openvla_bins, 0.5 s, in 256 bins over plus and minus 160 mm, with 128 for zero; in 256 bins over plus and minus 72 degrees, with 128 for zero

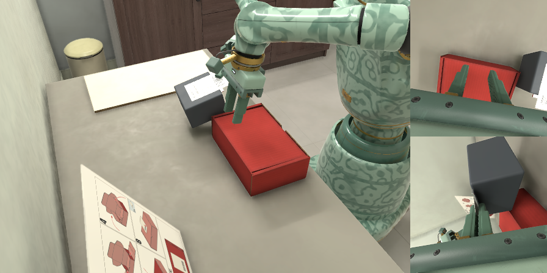R 44 -170 1042, -59 68 -44, 24 67 70, 3. L 65 -55 849, -16 79 59, -36 -60 71, 37. Base. Camera 703, -3 -75 -66

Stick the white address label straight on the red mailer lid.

189 171 81 128 128 128 0 128 128 128 128 128 128 86 128 128 128
